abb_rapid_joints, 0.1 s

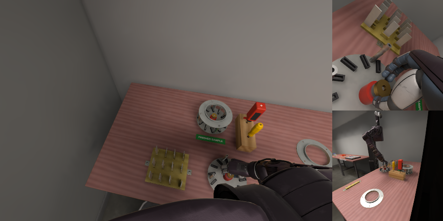R joints -28 72 -39 94 -18 14 45, 190 -325 72, 2 0 -100, 58 82 1, 34, tips 13 15 104, 20 62 105, 6 62 106, -8 34 55, -18 33 49. Torso joints 908. Base. Head -14 56. Camera 118 -21 796, 54 -13 -83, -23 -97 0
MoveAbsJ [-27.9,71.5,-39.0,93.5,-18.0,14.4,45.0], vmax, fine, tool0;
g_MoveTo 34.4;
Set_thumb [12.9,15.2,104.3];
Set_index [19.9,62.0,105.3];
Set_middle [5.5,62.4,105.7];
Set_ring [-8.4,33.5,54.6];
Set_little [-18.3,33.4,49.3];
Set_torso [907.9];
Set_base [0.0,0.0,0.0];
Set_head [-13.5,56.5];

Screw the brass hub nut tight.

MoveAbsJ [-5.0,72.9,-58.1,87.5,-47.0,33.7,52.7], vmax, fine, tool0;
g_MoveTo 30.6;
Set_thumb [11.9,15.2,104.2];
Set_index [19.9,57.0,105.3];
Set_middle [5.5,56.4,104.7];
Set_ring [-8.4,33.4,55.4];
Set_little [-17.3,32.4,50.3];
Set_base [-0.2,-0.2,0.0];
